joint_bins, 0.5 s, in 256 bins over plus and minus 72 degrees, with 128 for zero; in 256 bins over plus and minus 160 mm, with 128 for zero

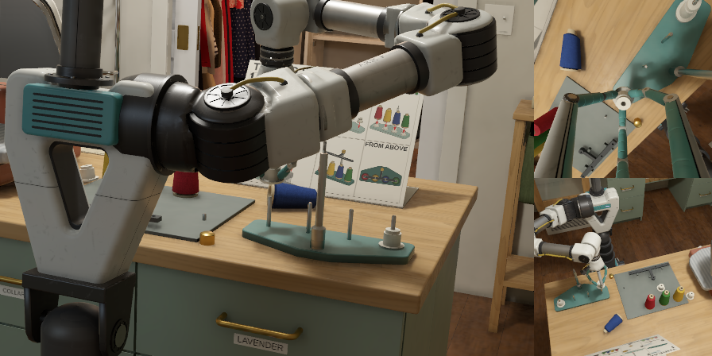R joints 119 46 -100 109 -79 88 57, 492 -124 1024, 14 2 -99, -99 -8 -14, 25, tips 0 -17 198, 16 8 199, -19 10 199. Torso joints 296. Base. Camera -1018 -604 1414, 92 30 -25, 32 -94 6

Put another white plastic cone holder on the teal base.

124 125 126 123 129 129 125 15 128 128 128 128 128 128 128 128 128 128 128 128 128
